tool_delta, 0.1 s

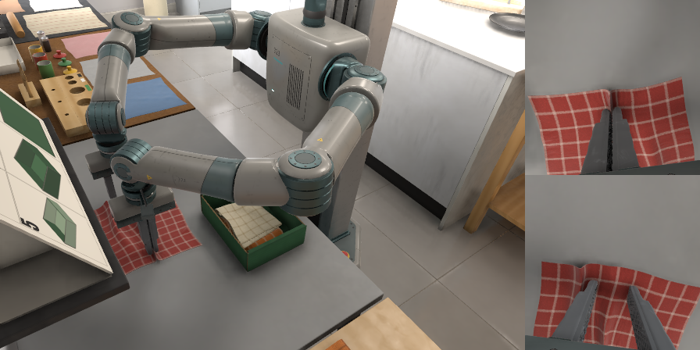R -328 752 782, 1 100 0, 85 -1 53, 44. L -232 755 634, 0 100 0, -84 0 -53, 2. Base. Camera 1549, 3 64 77, 100 -4 0

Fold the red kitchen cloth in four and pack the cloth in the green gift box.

R500500503500500500500 L500500502500500500498 B500500500
